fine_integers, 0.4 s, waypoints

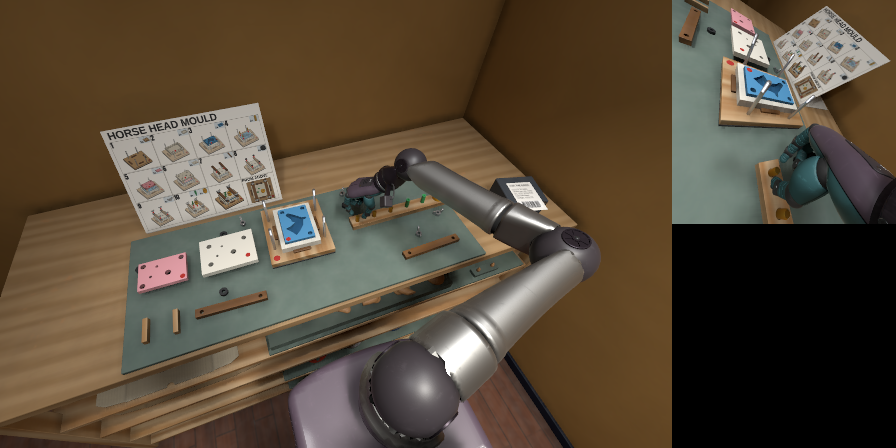R 548 -122 61, 0 0 -100, 63 77 0, 13, tips 15 27 124, 15 66 125, 6 43 74, -10 40 66, -21 39 59. Base. Camera 13 127 751, 59 -20 -78, -32 -95 0
54752,-12240,6138,-10564,-29565,-47,1254,1521,2719,12385,1504,6622,12542,618,4323,7414,-977,4028,6617,-2148,3898,5931,0,0,0

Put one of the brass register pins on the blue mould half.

54763,-12256,4819,-10569,-29572,-46,1287,1534,2695,12389,1474,6652,12544,599,4343,7392,-979,4031,6633,-2099,3901,5943,-8,-36,-1
